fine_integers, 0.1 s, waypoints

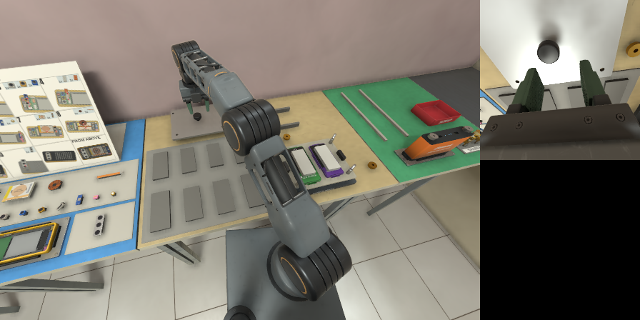R 592 276 94, 1 0 -100, 17 -99 0, 51. Base. Head -4 54. Camera 13 162 548, 58 -4 -81, -7 -100 0
59218,27565,9406,31258,2695,97,5062,0,0,0,-716,9499

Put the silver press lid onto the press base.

59961,28811,8583,31291,2678,79,5162,-2,0,1,-724,9497
